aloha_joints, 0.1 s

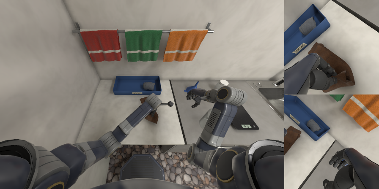R joints 37 21 -11 117 24 -104 -20, 435 -306 490, 0 0 -100, 99 14 0, 43, tips 15 18 124, 21 75 125, 4 76 125, -13 76 122, -28 78 109. L joints -26 29 -23 79 -2 -93 47, 422 -77 344, -32 -1 -95, -95 1 32, 0, tips 15 -39 125, 22 -51 126, 4 -51 126, -13 -47 122, -28 -49 109. Torso joints 752. Base. Head 0 52. Camera 109 -2 984, 62 0 -79, 0 -100 0
[-0.458, 0.500, -0.402, 1.380, -0.040, -1.617, 0.822, 0.00, 0.015, -0.039, 0.125, 0.022, -0.051, 0.126, 0.004, -0.051, 0.126, -0.013, -0.047, 0.122, -0.028, -0.049, 0.109, 0.645, 0.363, -0.195, 2.048, 0.418, -1.814, -0.357, 0.44, 0.015, 0.018, 0.124, 0.021, 0.075, 0.125, 0.004, 0.076, 0.125, -0.013, 0.076, 0.122, -0.028, 0.078, 0.109, 0.752, 0.000, 0.000, 0.000, 0.001, 0.906]

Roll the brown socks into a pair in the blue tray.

[-0.446, 0.577, -0.379, 1.255, 0.031, -1.638, 0.877, 0.00, 0.019, -0.074, 0.108, 0.019, -0.031, 0.116, 0.005, -0.041, 0.120, -0.013, -0.047, 0.122, -0.028, -0.049, 0.109, 0.646, 0.361, -0.195, 2.047, 0.418, -1.812, -0.359, 0.44, 0.015, 0.018, 0.124, 0.021, 0.075, 0.125, 0.004, 0.076, 0.125, -0.013, 0.076, 0.122, -0.028, 0.078, 0.109, 0.753, 0.000, 0.000, 0.000, 0.001, 0.906]
